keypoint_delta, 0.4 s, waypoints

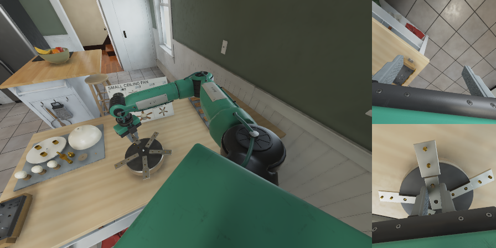R -274 521 411, 0 100 0, 62 0 79, 21. L -613 311 -216, 0 100 0, -57 0 -82, 110. Base. Head -55 45. Camera 678, 0 71 71, 100 0 0

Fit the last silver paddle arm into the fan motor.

R492519497512500515485500483 L501500500 B500500500
